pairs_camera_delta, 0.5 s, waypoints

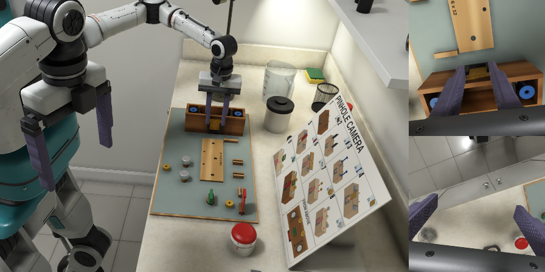R -222 42 674, -8 79 61, 50 -49 71, 128. L 37 -52 1254, -8 79 61, -100 -9 -1, 39. Base. Camera 789, 8 -79 -60

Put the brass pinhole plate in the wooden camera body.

R: position x=+0 y=+0 z=+0 | L: position x=+0 y=+1 z=+1 rotation rx=-0.2 ry=+0.1 rz=-0.1 grip=+15 | base forward=+0 left=+0 turn_left=+0.0
